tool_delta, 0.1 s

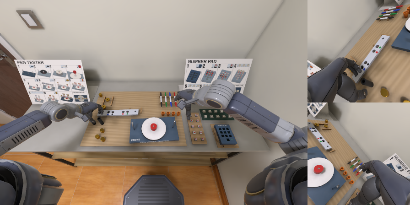R 139 462 331, 0 100 0, -34 0 94, 96, tips 15 -12 123, 21 106 124, 4 106 125, -13 107 122, -28 104 102. L -326 580 352, 0 100 0, -34 0 -94, 46, tips 16 -16 125, 24 -77 126, 6 -77 126, -10 -40 66, -21 -39 60. Base. Head 0 52. Camera 674, 0 79 62, 100 0 0

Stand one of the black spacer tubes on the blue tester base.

R500500500500500500500 L501500518500500500490t499495500i500505500m500505500r500500500l500500499 B500500500
